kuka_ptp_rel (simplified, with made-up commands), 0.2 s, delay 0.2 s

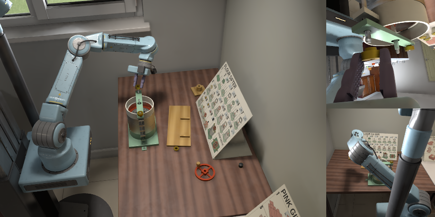R joints -71 55 -66 80 -25 121 81, 466 251 244, -30 -57 -77, 89 -46 0, 25. Torso joints 515. Camera 468 -950 1153, 6 74 -67, 99 -12 -4

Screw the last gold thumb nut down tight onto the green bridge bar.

PTP_REL {A1 0.01, A2 0.42, A3 0.22, A4 0.18, A5 0.05, A6 -0.12, A7 0.07}
GRIP(15.4)
